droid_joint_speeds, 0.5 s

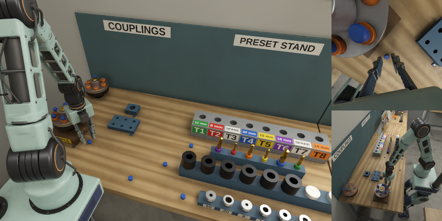R joints -23 24 -4 135 4 21 -40, 343 115 41, 0 0 -100, 83 -55 0, 32. Torso joints 405. Base. Camera -225 -414 797, 72 21 -66, 28 -96 -1

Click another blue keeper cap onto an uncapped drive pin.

[0.02, 0.08, 0.02, 0.00, 0.01, -0.08, -0.01, 0.77, 0.000, 0.000, 0.000, 0.000]
